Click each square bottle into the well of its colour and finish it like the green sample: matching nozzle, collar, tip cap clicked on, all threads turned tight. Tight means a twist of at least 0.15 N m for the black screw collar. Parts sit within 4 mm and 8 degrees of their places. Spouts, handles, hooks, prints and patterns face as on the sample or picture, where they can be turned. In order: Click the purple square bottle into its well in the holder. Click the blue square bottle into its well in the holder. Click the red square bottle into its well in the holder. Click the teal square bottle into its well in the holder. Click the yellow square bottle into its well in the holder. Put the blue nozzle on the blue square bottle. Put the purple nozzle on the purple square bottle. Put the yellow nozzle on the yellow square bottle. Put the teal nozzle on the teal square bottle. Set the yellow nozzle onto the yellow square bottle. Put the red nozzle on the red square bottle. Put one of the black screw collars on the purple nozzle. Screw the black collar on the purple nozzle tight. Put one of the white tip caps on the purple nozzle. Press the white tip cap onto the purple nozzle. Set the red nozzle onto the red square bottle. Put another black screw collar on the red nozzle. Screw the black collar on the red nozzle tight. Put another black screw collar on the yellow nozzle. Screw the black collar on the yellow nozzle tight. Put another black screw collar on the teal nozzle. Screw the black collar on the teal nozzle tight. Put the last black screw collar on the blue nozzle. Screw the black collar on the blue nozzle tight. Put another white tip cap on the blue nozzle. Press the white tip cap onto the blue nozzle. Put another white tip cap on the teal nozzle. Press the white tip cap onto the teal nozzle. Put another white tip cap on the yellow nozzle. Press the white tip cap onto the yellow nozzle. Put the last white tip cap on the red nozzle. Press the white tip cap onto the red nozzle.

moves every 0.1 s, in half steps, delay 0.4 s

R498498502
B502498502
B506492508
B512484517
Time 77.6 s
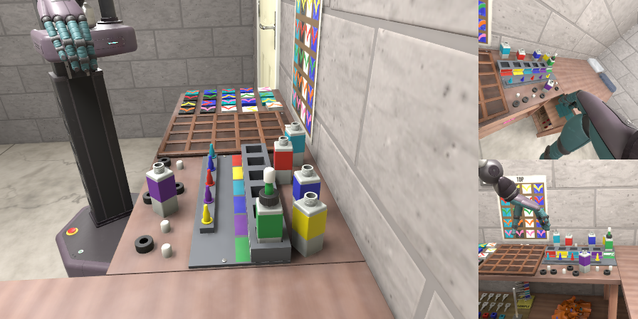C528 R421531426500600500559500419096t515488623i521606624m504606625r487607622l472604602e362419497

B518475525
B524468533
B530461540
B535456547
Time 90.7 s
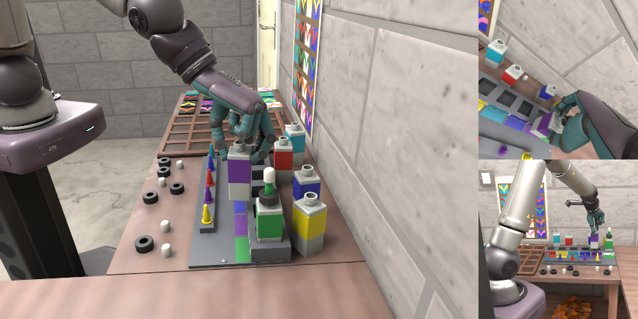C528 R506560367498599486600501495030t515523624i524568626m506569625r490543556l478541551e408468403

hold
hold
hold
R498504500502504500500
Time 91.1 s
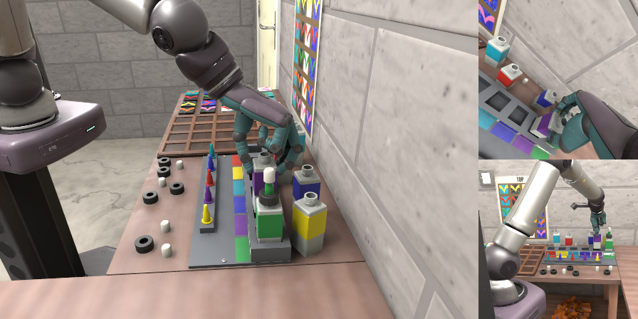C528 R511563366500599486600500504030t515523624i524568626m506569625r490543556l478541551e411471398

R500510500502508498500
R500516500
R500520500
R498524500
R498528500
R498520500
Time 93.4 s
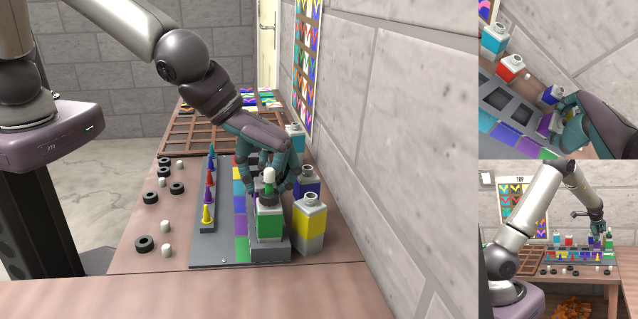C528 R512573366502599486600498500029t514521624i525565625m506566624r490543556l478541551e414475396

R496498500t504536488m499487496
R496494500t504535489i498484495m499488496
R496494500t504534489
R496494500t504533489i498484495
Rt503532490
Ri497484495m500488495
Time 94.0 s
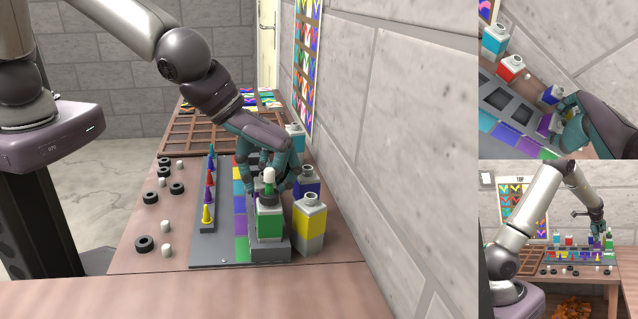C528 R512573366501599486600499501029t514521624i524566625m506567624r490543556l478541551e414475396

hold
Rt502524494i498488497m500491497
Rt501508499i500496499m499497499
R498494500500498500500t500499500i500501500m499501500
Rt500497500i500503500m500503500
R498490500t500495500i500504500m500504500
R500468502500498502500t500493499i500511499m500510500r500500503l500499502
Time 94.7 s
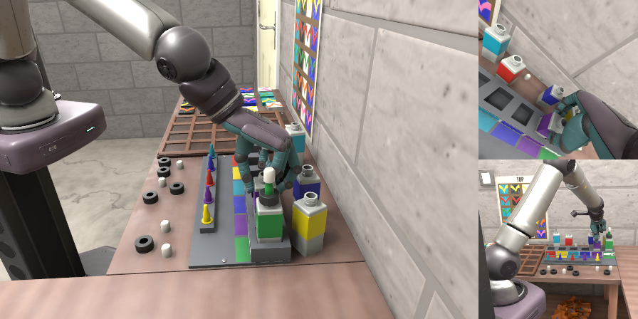C528 R512572366501599487600499501030t514522625i524567626m507568625r490543556l478541551e413474396

R506442504500494502500t500496499i500508499m500507500r500499504l500498505
R527422511504490502500t501499500r500498507l500499504
R549424519510486501500t501502500r500499504
R574458528516484501500r500501503l501500502
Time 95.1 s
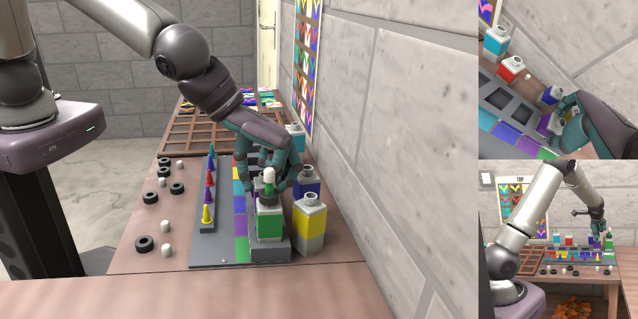C528 R512571366501599487600500502042t514516625i524573626m506574625r490543557l478541552e413474396

R584500531520482503500i500499500r500500502
R574530526516484501500l500500502
R553538519512488501500l500500502
R525526511r500499501
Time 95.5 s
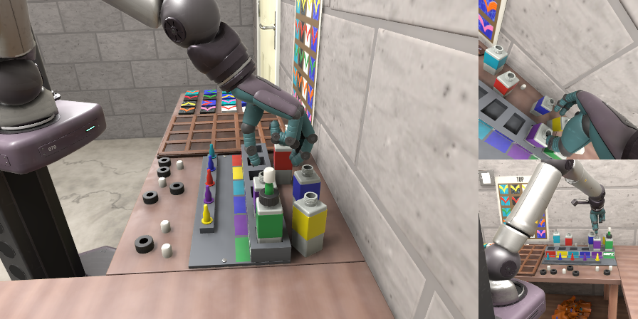C528 R519559368501600491600500509047t515516624i524578625m506578625r490541563l478540556e414474396

R508512506r500499501
Rr500499501l500499501
Rr500500501
hold
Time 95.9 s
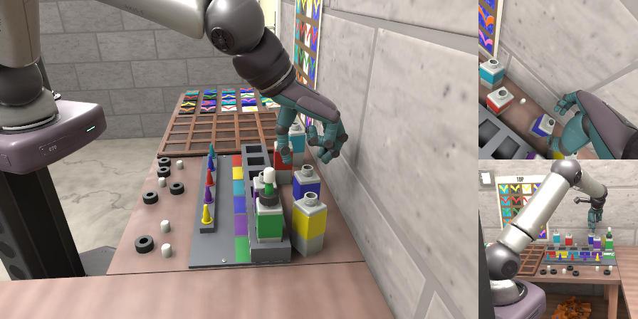C528 R529564372500600499599501517046t515516624i524577625m506578625r490541564l478540558e422483392

R498502500
R498518500l501500500
R498534498
R498546498502500500500
R498544498
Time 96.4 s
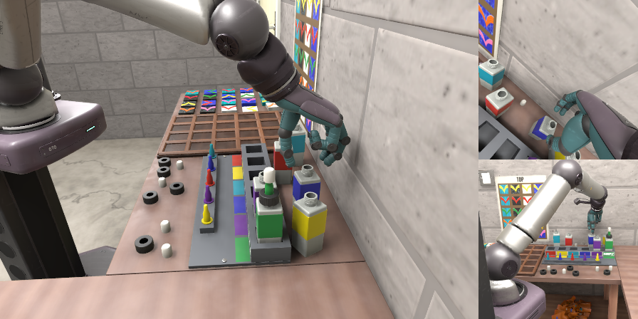C528 R530564373500600499599500517046t515516624i524577625m506578625r490540566l478539560e424485391

R498532500
R498518500
hold
R498500500
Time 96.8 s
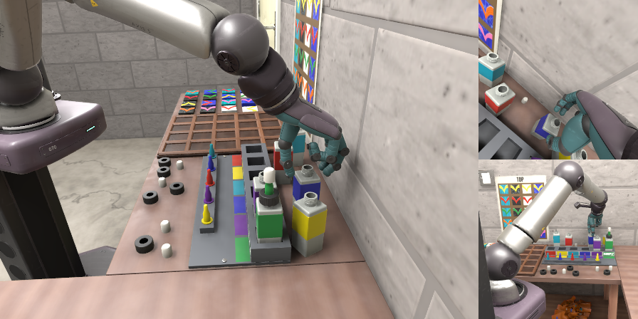C528 R530571372500600500599500517046t515516624i524577625m506578625r490540566l479539560e425487389

hold
hold
R498500500500498498500t500505500i500496500m500496500
R498500500500496498500
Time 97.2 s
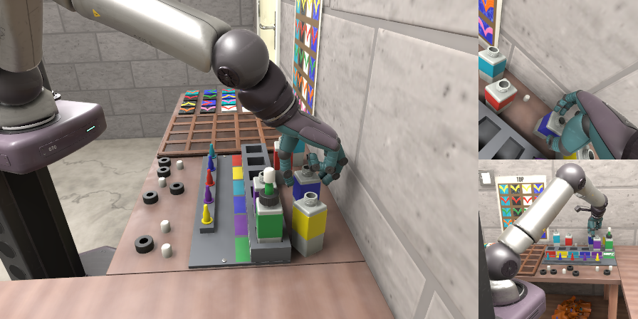C528 R530574372500600500599500517046t515516624i524577625m506578625r490540566l479539560e425488389

Ri500496500m500496500
R498500500500500500500t500503500i500496500m500496500
Rt500503500i500496500m500496500
R498500502500504500500t500503500i500496500m500496500
Rt500499500i500501500m500496500
Rt500503500i500499500m500499500
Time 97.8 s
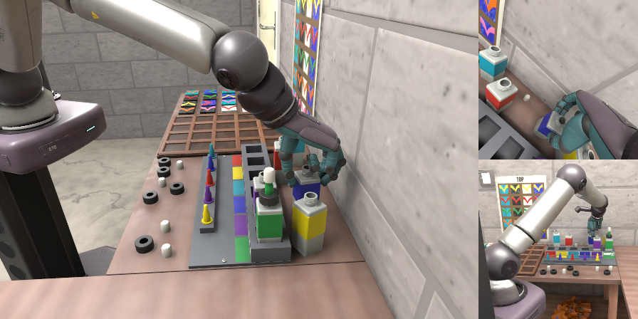C528 R530574372500600500598500519036t515521624i524572625m506573625r490540566l479539560e425488388

Rt501512498i499496499m500497499r500500498l500501498
Rt501520495i499491498m500494497r500500497l500500497
Rt501520495i499491498m500492497
R498494500i499489498m500490497r500500497l501500497
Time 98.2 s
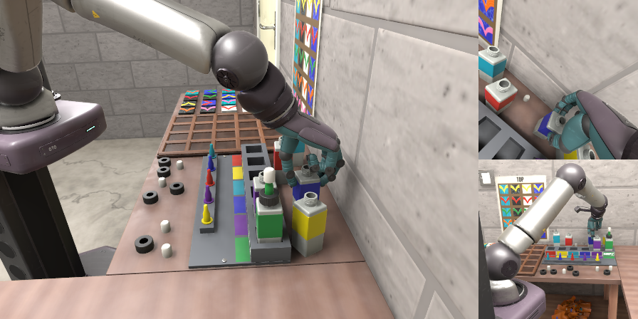C528 R530574372500600500599500517034t515521624i524571625m506570625r490540566l479539560e425488388

R498466500r500500497
R496432500r500500497l501501498
R494398502t502519495r500500497l500500498
R486382505500502500500
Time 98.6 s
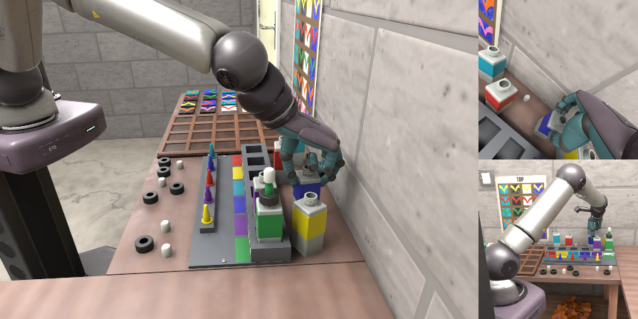C528 R530574372500600500599500517031t515524624i524570625m506570625r490540563l479539557e425488389

R473376512500504500500r500501497l500500498
R455388519500508500500
R433438528500514500500
R416496533500516502500r499501499l500501499
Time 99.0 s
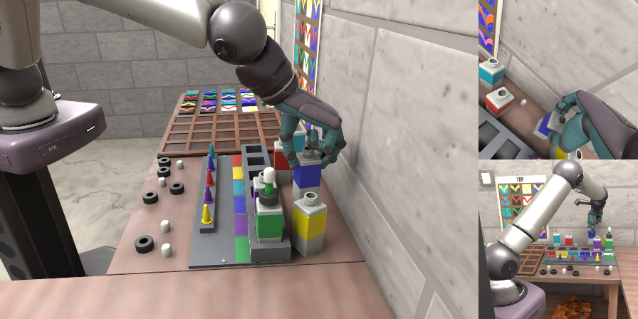C528 R529560373500600500599500517030t515524624i524569625m507570625r491540559l479539554e422483392

R420554533500516502500
R435584526500512502500
R459588516500508500500r500501499l500501499
R476572507
